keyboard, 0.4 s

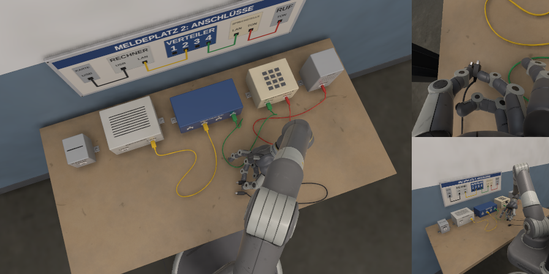R 156 1148 128, -52 74 -41, -22 35 91, 6, tips 0 -25 181, 30 88 177, 0 3 171, -30 -25 119. Base. Camera 2025, 1 97 24, 100 -1 0

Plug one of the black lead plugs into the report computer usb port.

> a17 r4 w7 i3 e2 l2 x6
